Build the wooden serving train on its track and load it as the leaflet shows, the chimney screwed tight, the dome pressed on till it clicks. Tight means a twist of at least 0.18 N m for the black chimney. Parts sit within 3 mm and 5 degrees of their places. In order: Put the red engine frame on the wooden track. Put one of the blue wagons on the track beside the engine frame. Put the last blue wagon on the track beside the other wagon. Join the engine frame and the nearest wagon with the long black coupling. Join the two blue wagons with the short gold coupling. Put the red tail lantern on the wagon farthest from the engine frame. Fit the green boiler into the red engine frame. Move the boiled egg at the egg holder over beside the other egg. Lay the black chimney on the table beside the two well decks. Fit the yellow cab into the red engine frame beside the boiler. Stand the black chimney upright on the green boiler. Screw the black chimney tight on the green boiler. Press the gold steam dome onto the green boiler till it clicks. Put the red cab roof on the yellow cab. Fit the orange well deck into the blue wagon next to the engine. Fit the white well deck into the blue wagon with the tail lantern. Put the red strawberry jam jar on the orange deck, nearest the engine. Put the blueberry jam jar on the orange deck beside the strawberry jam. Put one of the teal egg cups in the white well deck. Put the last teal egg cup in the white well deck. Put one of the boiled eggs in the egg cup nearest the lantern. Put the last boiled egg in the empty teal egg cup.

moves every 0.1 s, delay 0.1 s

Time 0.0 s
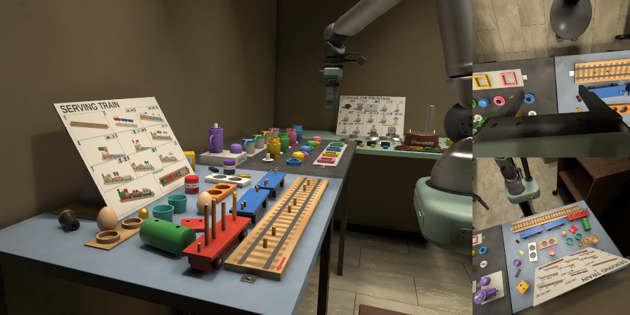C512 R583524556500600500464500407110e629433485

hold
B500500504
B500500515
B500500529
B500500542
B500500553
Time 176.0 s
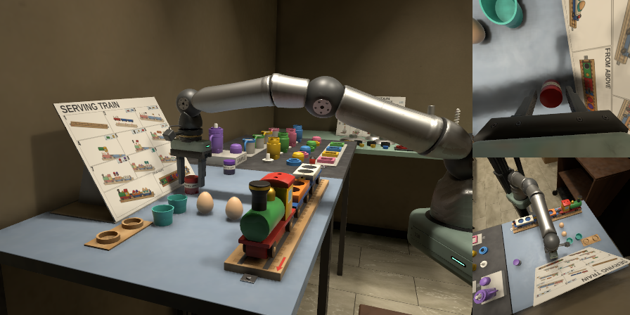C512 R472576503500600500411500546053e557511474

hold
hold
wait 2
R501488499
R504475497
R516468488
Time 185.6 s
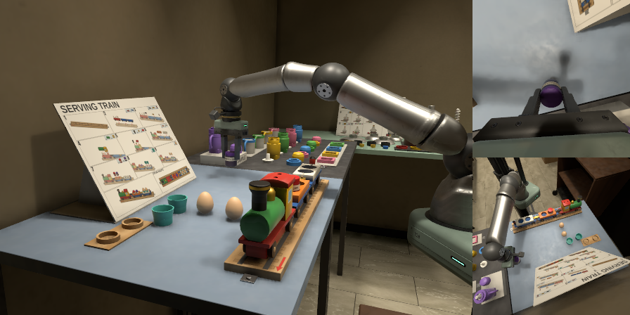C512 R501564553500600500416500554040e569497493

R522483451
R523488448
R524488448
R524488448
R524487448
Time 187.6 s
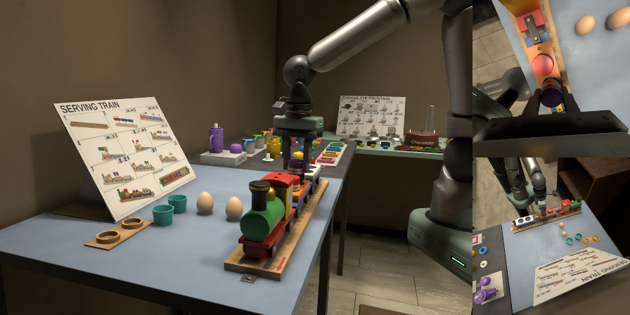C512 R541556467500600500416500555040e619455454

hold
R500501500501500500500
R500503500
R500505500
R500505500
R501505500
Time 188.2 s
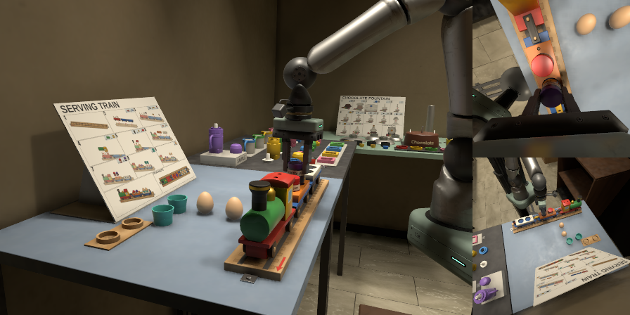C512 R541557467500600501416500555040e619455453

R501505500
R500505500
R499505500
R500504500
R500504500
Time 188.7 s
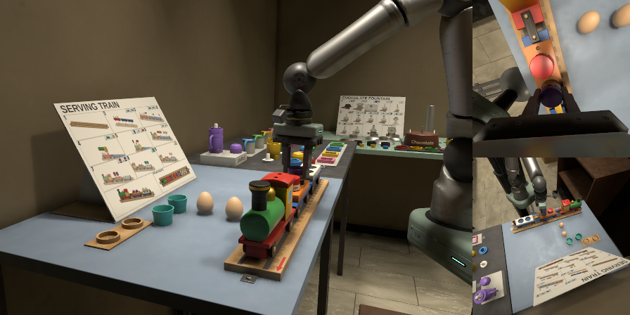C512 R541560467500600500416500554040e617455452

R500505500
R500505500
R500503500
hold
hold
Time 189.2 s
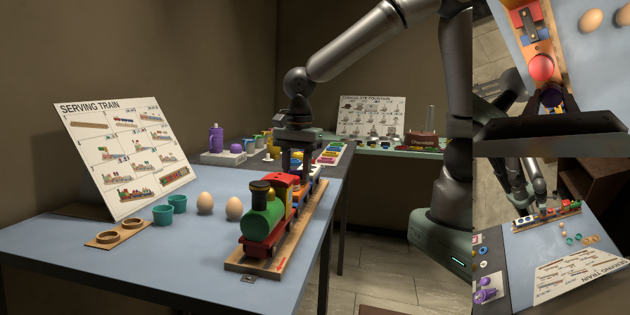C512 R541562467500600500416500554040e616456452

R500500500500500500510
hold
R500499500
hold
hold
hold
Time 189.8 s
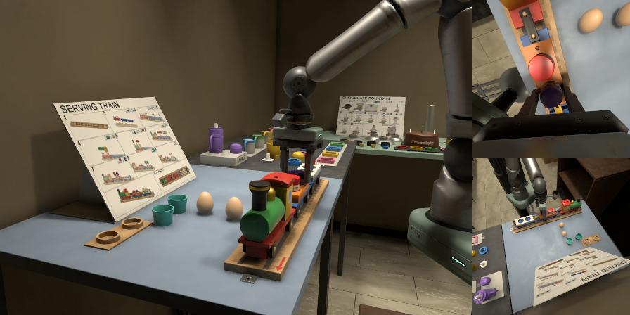C512 R541562467500600500416500554050e616456452

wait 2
R500488500
R498475500
R486467497499499501500
R471468492499498501515
R456483487498498501500
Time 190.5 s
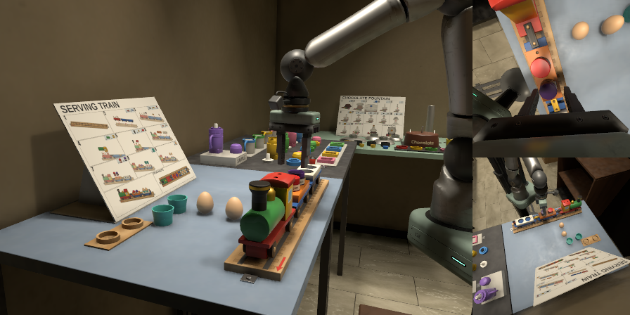C512 R534549465499600499415499553065e617455452

R446500485497497502500
R442509484497497502500
R441509484496497502500
R441508483496496502500
R441508484496496503500
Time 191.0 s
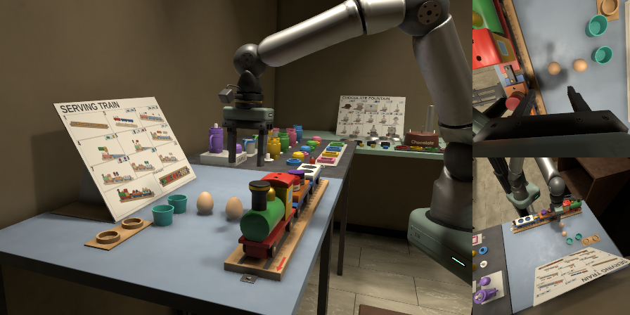C512 R503551456497600493412500548065e592470445

R441509484496497503500
R441509484497497502500
R445508485497497502500
R450508486496497503500
R457514489497497502500
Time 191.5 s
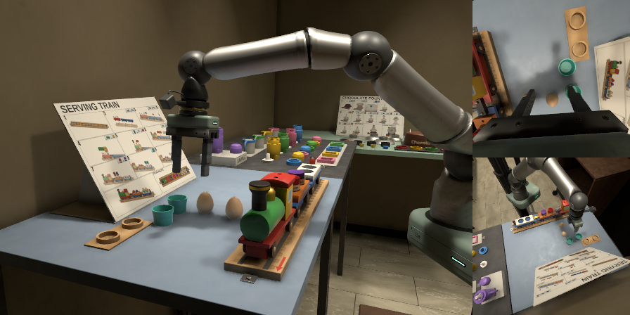C512 R473555448494599487409500543065e567494448

R466526491498498501500
R477530494498499501500
R489526497
R497518499
R500509500500500501500
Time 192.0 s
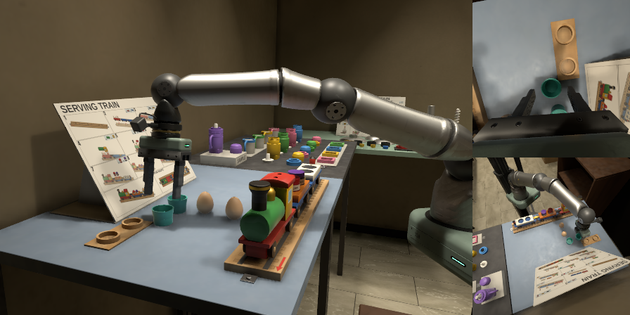C512 R463568445493599484409500541065e557512453

hold
hold
hold
R500509500
R500517500
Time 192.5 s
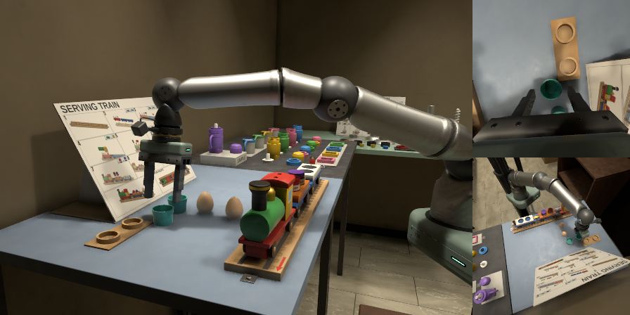C512 R463569445492599485409499541065e557511452

R500519499
R500514500
R500508500
hold
hold
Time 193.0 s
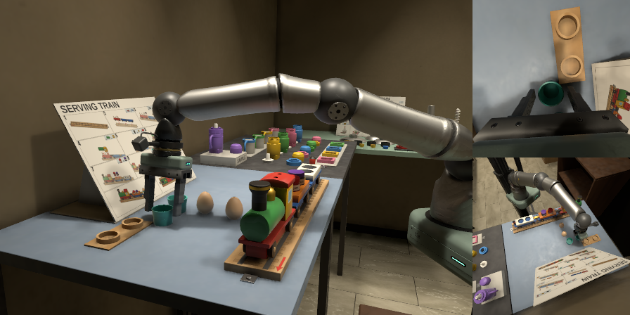C512 R463576445493599485409500541065e557513451

R500500500499500500481
hold
hold
hold
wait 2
R501488501
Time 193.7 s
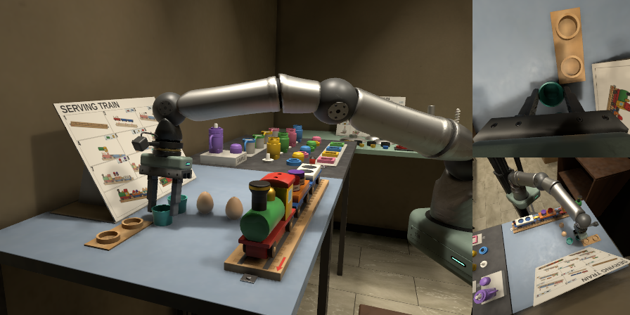C512 R463576445493598484409500540049e557512451

R503475502
R513464508
R525463515e522456493
R538470522e532446492
R546482526501500499500
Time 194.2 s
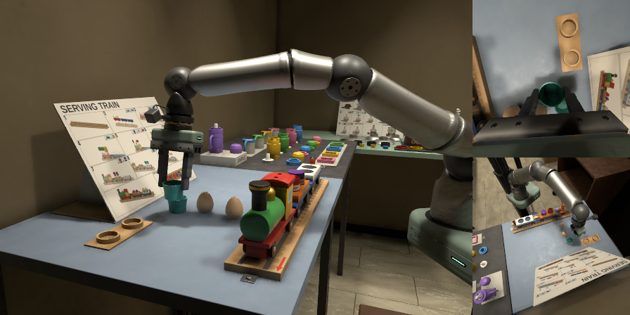C512 R473560451492598483409500541049e567494449

R551487529
R551489529
R551490530
R551490530
R550490529
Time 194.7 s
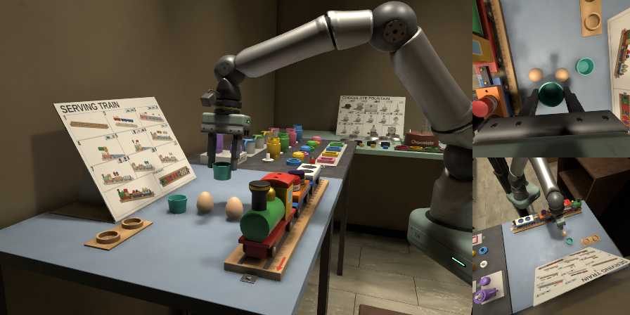C512 R501553467492598484409500541049e589470452

R550490530
R550490530
R550489530
R550489530
R550490531
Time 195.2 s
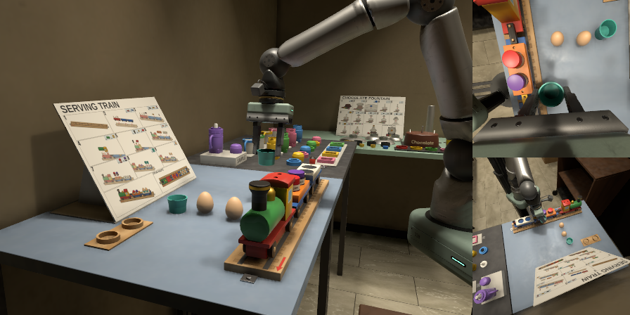C512 R529548483492598484409499541049e611457460

R550491531
R548493529
R538506523
R526521517
R513525509
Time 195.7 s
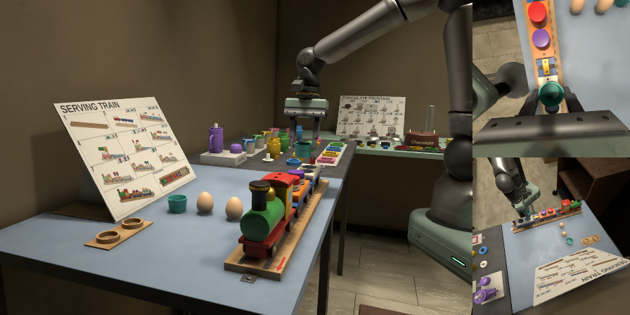C512 R551550497493598484409500540049e627452467

R504520503
R500512501
R500505500
hold
R499500500
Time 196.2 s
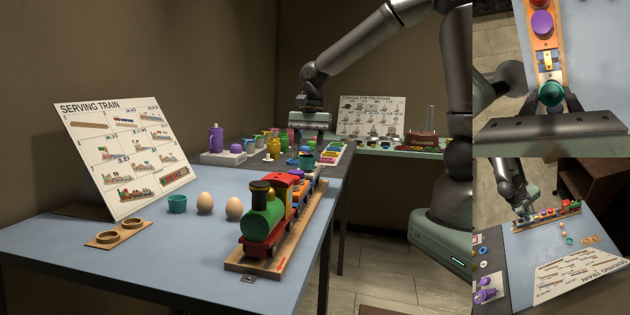C512 R553556498493599484409500541049e624453466

hold
hold
hold
R499502500
R499504500
R499505500
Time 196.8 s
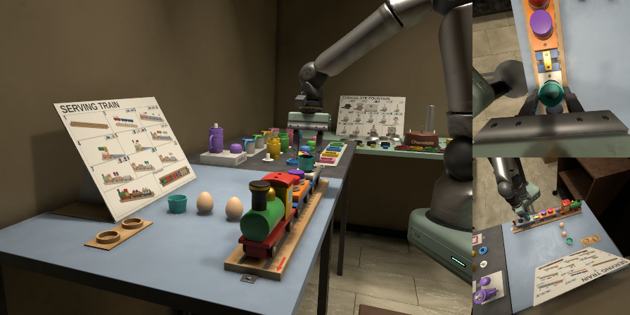C512 R552557498493599484409500541049e623453466

R500505500
R500505500
R500505500
R500505500
R500505500
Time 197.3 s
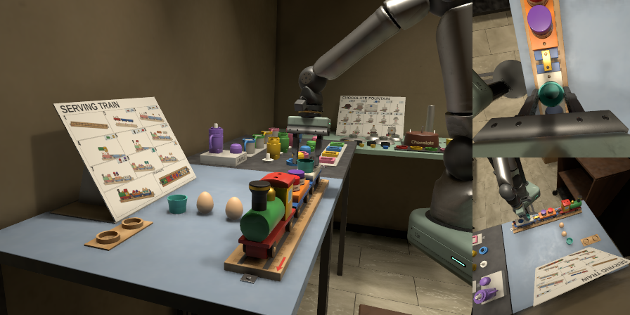C512 R552559498493599484409500540049e621453466

R500505500
R501505500
R501505500
R500504500
hold
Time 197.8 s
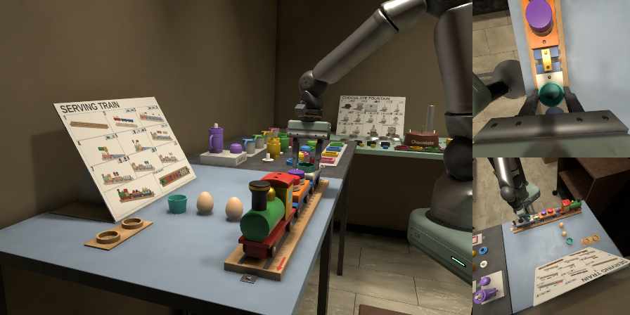C512 R552562498493599484409500541049e619454466

R500501500
hold
hold
R500500500500500500510
R500499500500500500509
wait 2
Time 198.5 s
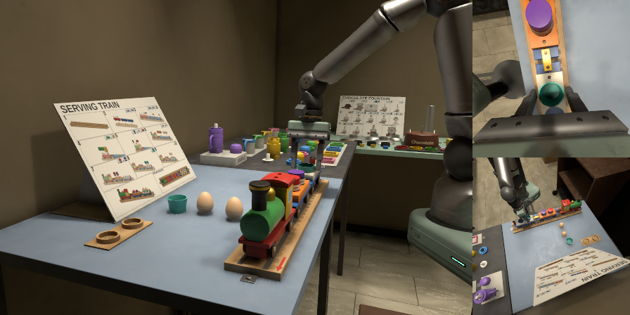C512 R552562498493599484409500541058e620454466

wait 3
R499488500
R497476499500500500507
R485472494501500499500
R469475489502501499500
R456487483502502499500
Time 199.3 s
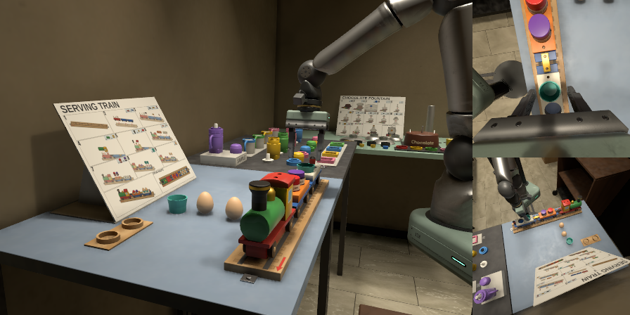C512 R547552496494599486409500541065e621453465

R450499481503502499500
R446505479503502498500
R446506479503502499500e454521481
R446506479503502499500
R446505478503502499500
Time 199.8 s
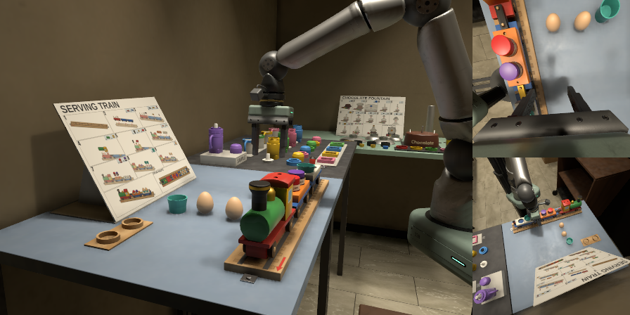C512 R519552485496600491410500544065e597464456

R446505480502502499500
R446506480502502500500
R446506481503502500500
R447505480503501499500
R450506481502501499500
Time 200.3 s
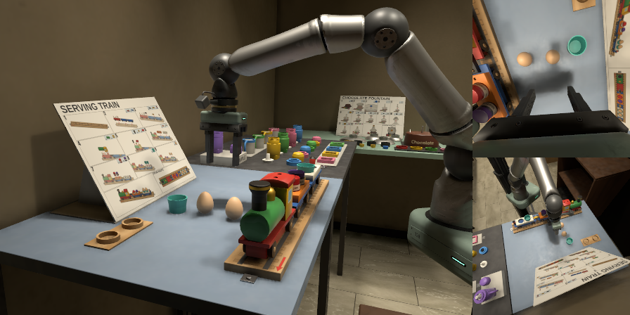C512 R489554473498600497412500547065e574484451

R454506484502502500500
R462511487502502500500
R471523489
R481528493501500500500
R491524498
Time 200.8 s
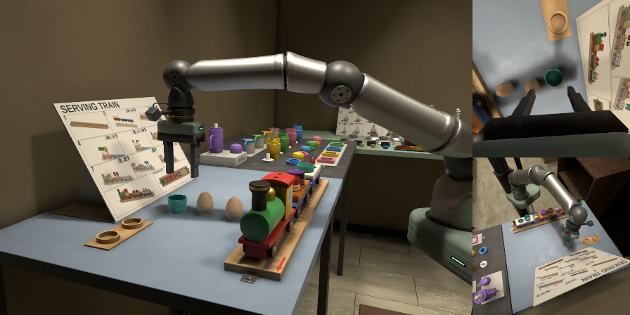C512 R469563465500600500413500549065e558509456

R498516499
R500508500
hold
hold
hold
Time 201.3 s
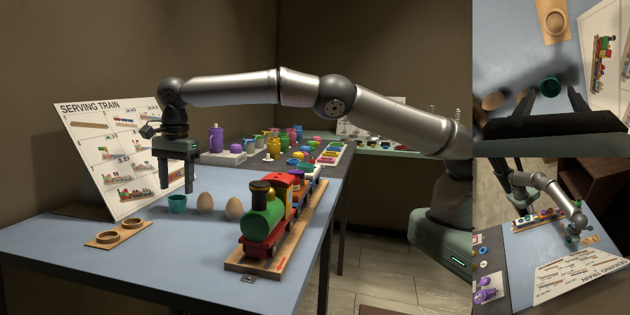C512 R467569465500600500413500549065e557510455

R501509500499501500500
R501517499
R501517499
R500514500
R500508500
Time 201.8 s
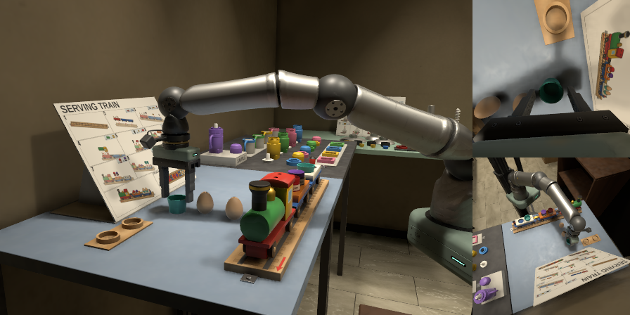C512 R468575465500600500413500550065e557511454

R500503500
hold
R500500500500500500481
R500500500
hold
hold
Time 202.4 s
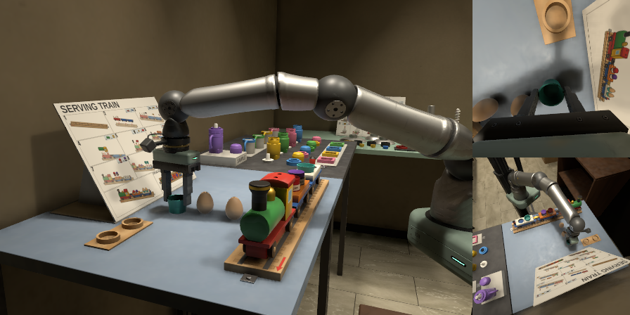C512 R468576464500600500413500550049e557511454

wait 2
R501488501
R503476502
R513465507
R524463512
R537469518
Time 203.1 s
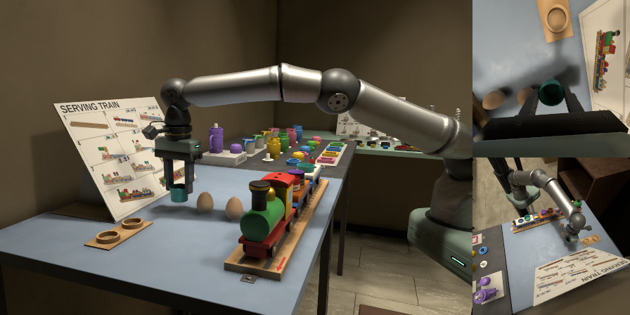C512 R472565467500600500413500550049e563499453

R546481523
R551487526e537454493
R551489526
R551490525
R551490526
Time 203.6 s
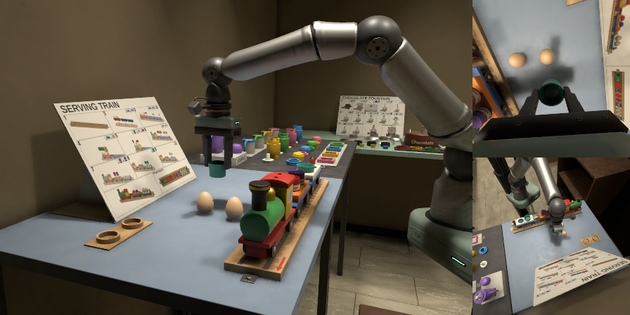C512 R498555480500600499413500550049e583474451

R550490526
R550489526
R551489526
R551489526
R550489527
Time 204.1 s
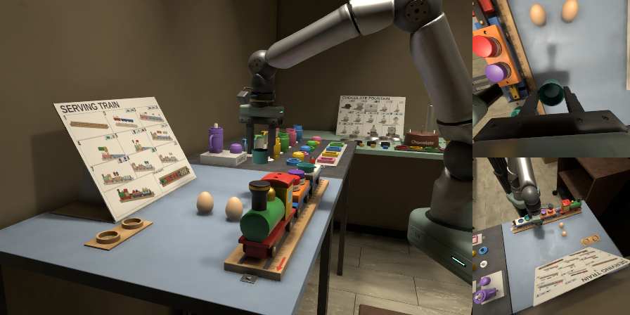C512 R526550494500600499413500550049e605460458

R550490527
R550490527
R548493525
R538507519
R525522514
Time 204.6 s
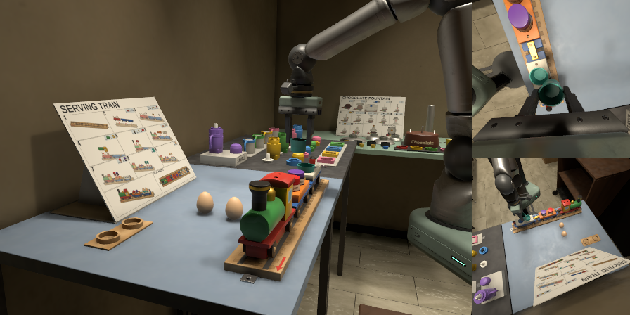C512 R553546508499600499413500550049e625452466

R512525507
R504520502
R501512500
hold
R500501500
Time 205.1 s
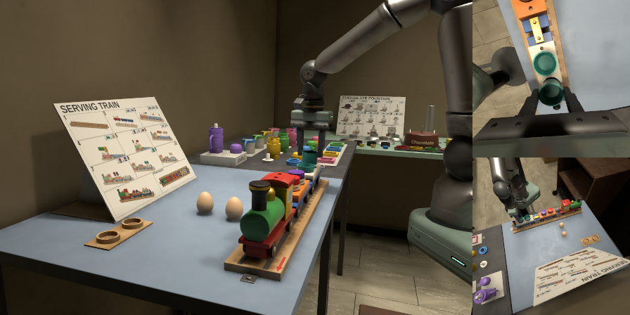C512 R558556511500600500413500550049e622453465

hold
hold
hold
R499501500
R499503500
R499504500
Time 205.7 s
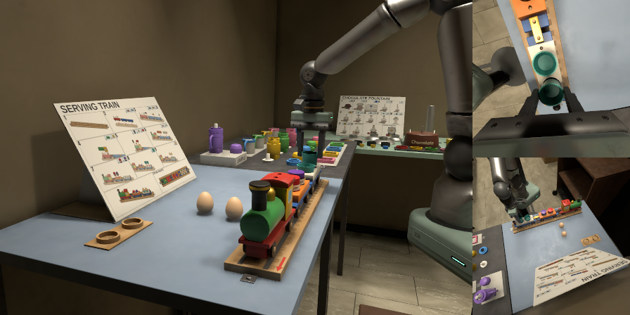C512 R557556511500600500414500550049e621453465

R500505500
R500505500
R500505500
R500505500
R500505500
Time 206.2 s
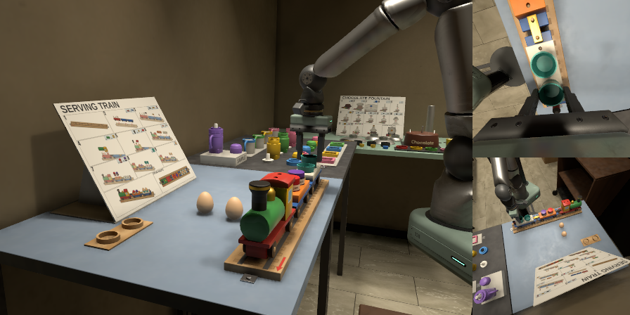C512 R557559511500600500413500550049e619454465

R500505500
R500505500
R500504500
R500504500
R500504500
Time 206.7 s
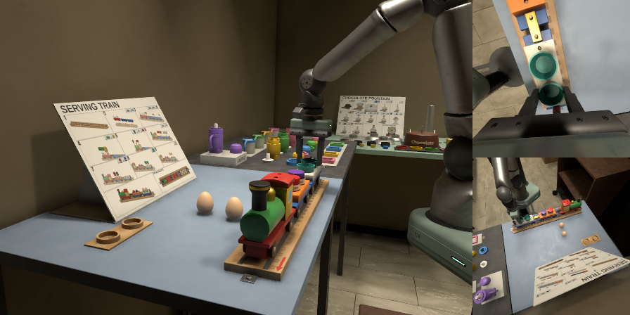C512 R557562511500600500414500550049e618454465

hold
hold
R500500500501500499509
R500499500
R500499500500500500500
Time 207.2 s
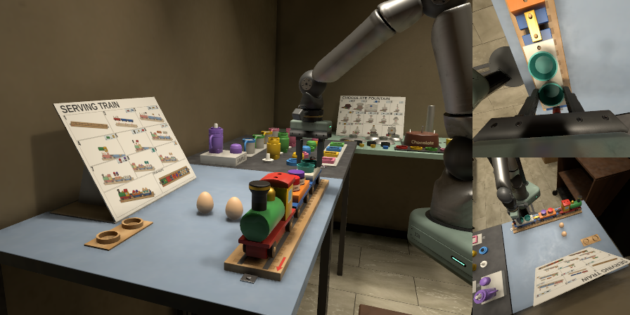C512 R557562511501600500413501550058e617454464

hold
hold
hold
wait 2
R500487500
R497474498500500500497
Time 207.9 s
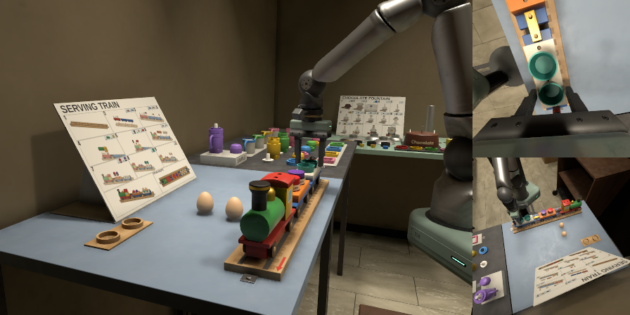C512 R557560511501600500413501550058e619454465

R483471489
R467476478
R456487470500499500500
R450498467
R448503465
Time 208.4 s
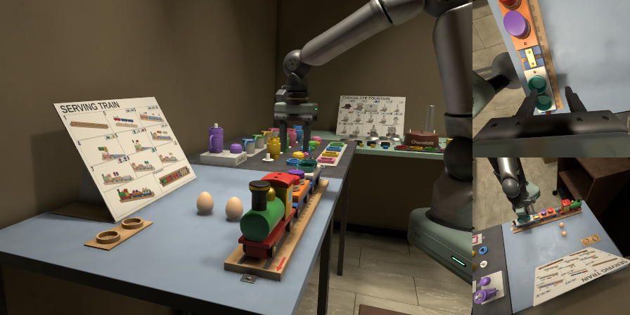C512 R539550499501600500413500550055e613456460

R448504465
R448503465
R448503465
R448503465500499501500
R448504466
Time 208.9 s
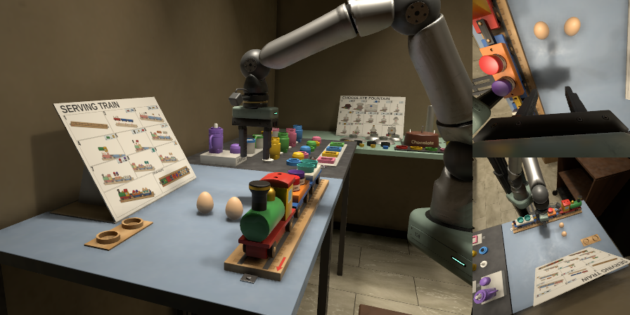C512 R510551479501600500413500549055e592468451

R448504466
R450505467
R459515473
R471526481
R484527490
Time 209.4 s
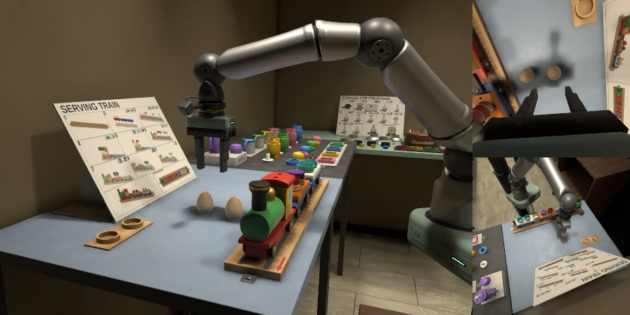C512 R487559463501600500413501549055e574485446

R494522497e494510495
R500513500e498504496
R500506500e500501498
hold
hold
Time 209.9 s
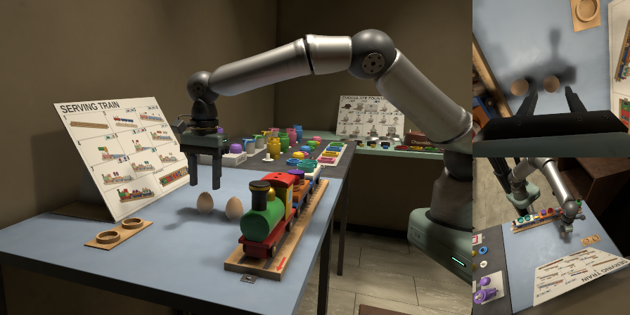C512 R485565462500600500413500549055e572488445

hold
R500508501
R500516501
R500521501
R500521500
R500518500
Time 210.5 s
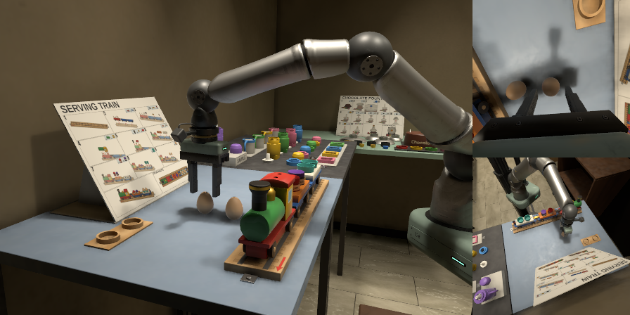C512 R485572462500600500413500549055e570491444

R500514500
R500507500
hold
hold
R500500500500499501481
